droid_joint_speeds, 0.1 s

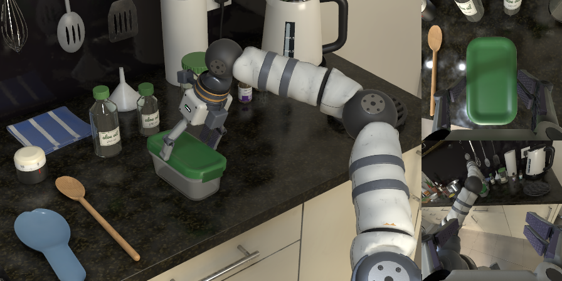R joints 148 59 113 126 129 52 34, 270 -30 266, 27 87 -41, 85 -42 -33, 120. L joints 139 1 -92 75 65 -77 149, 394 590 82, 11 35 -93, 76 -63 -15, 97. Torso joints 387. Camera -719 324 868, 81 16 -56, 18 -98 -2

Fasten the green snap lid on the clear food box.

[0.00, 0.00, 0.00, 0.00, 0.00, 0.00, 0.00, 0.00, 0.16, 0.12, 0.14, 0.17, 0.20, 0.06, -0.18, 0.28, 0.000]
